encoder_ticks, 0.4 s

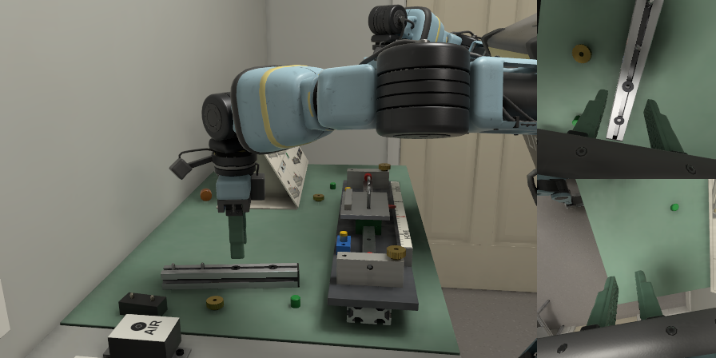R joints 121 79 -74 124 -76 107 -43, 369 -381 1063, 0 0 -100, 100 0 0, 22. L joints 124 28 -108 70 -78 79 48, 617 212 933, 0 0 -100, 15 -99 0, 46. Torso joints 422. Base. Camera 428 964 1268, 17 -94 -28, -98 -17 -3
3421,2951,1207,3458,1178,3266,1559,22,3453,2367,815,2844,1164,2947,2595,46,422,0,0,2048

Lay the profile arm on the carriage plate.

3422,2951,1207,3458,1178,3266,1560,23,3410,2357,807,2824,1146,2914,2589,46,422,0,0,2048
